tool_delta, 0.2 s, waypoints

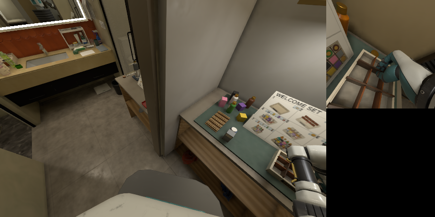R 751 655 74, 10 99 -3, 60 -9 -80, 0, tips 15 38 124, 24 52 126, 6 53 124, -10 43 55, -22 42 51. Base. Camera 717, 0 75 66, 100 0 0

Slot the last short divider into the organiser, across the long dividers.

R500499506501500500500t501512496i498493497m500496498r501499501l500500500 B500500501
